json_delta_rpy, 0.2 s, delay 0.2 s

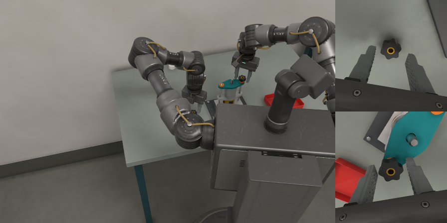R 529 49 195, 0 0 -100, 37 93 0, 46. L 450 265 48, 0 0 -100, -37 -93 0, 48. Base. Camera -578 223 1172, 66 11 -74, 12 -99 -4

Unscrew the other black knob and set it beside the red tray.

{"right": {"position": {"x": 0.0, "y": 0.2, "z": -0.7}, "rotation": {"roll": 0.0, "pitch": 0.0, "yaw": -22.9}}}
